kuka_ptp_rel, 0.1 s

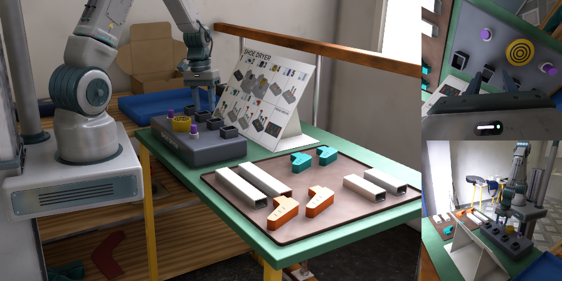R joints -36 28 1 114 -11 39 5, 439 252 139, 6 -10 -99, -65 75 -11, 46. Torso joints 548. Base. Camera 37 -1063 560, 28 89 -36, 95 -31 -2

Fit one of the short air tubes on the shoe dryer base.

PTP_REL {A1 1.89, A2 0.69, A3 -0.80, A4 -0.82, A5 -2.24, A6 0.72, A7 -3.81}
GRIP(53.9)
